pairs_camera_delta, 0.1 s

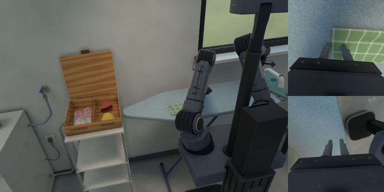R 717 -84 1365, -2 86 52, -5 51 -86, 22. L 402 48 1479, 4 85 52, -96 18 -21, 36. Base. Camera 1745, -7 -84 -53

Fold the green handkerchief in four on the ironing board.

R: position x=+0 y=+0 z=+0 | L: position x=+0 y=+5 z=+2 rotation rx=+0.4 ry=+0.2 rz=-0.4 grip=-3 | base forward=+0 left=+0 turn_left=+0.0
